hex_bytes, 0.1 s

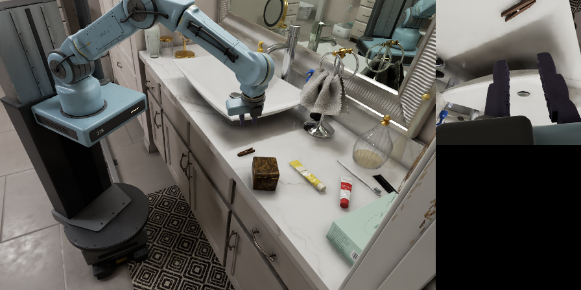R 127 475 739, 11 96 24, -98 14 -13, 26. Base. Camera 1489, 3 62 79, 100 -4 0

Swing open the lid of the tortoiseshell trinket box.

8D678E8558197EA890AB3800800800
